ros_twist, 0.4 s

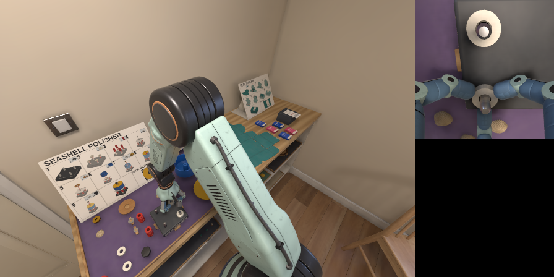R 419 43 882, 0 0 -100, 50 87 0, 25, tips 0 -21 132, 18 10 132, -18 9 132. Base. Camera 34 154 1571, 58 -50 -64, -65 -76 0

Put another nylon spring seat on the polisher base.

twist: {linear: {x: 0.000, y: 0.000, z: 0.000}, angular: {x: 0.00, y: 0.00, z: 0.00}}
gripper: {position: 0.036}
thumb: {thumb_x: 0.000, thumb_y: -0.022, thumb_z: 0.004}
index: {index_x: 0.022, index_y: 0.014, index_z: 0.004}
middle: {middle_x: -0.024, middle_y: 0.013, middle_z: 0.003}
cmd_vel: {linear: {x: 0.000, y: 0.000}, angular: {z: 0.000}}
